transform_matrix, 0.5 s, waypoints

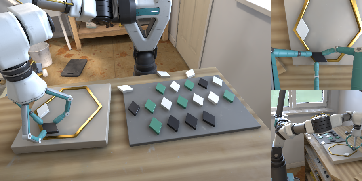R 633 -335 30, 0 0 -100, 49 87 0, 36, tips 0 -23 165, 22 12 167, -22 12 167. Base. Camera 994 -83 458, -77 1 -63, 5 100 -5
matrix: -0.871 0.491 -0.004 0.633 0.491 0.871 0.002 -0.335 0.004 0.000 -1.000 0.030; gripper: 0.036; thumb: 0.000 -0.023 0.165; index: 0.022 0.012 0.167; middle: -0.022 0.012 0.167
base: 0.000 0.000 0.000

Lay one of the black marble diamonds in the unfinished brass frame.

matrix: -0.871 0.491 -0.003 0.633 0.491 0.871 0.003 -0.336 0.004 0.001 -1.000 0.022; gripper: 0.037; thumb: 0.000 -0.024 0.165; index: 0.023 0.013 0.167; middle: -0.023 0.012 0.167
